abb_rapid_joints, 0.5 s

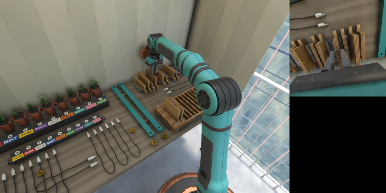R joints 1 16 85 0 79 -14, 817 -12 116, -1 0 -100, -23 97 0, 19. Base. Camera -26 397 805, 66 -27 -70, -36 -93 3
MoveAbsJ [0.8,16.2,84.6,-0.2,79.4,-14.2], vmax, fine, tool0;
g_MoveTo 19.2;
Set_base [0.0,0.0,0.0];

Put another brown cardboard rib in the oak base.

MoveAbsJ [0.9,16.4,87.0,0.0,76.6,-14.3], vmax, fine, tool0;
Set_base [0.1,0.1,0.0];
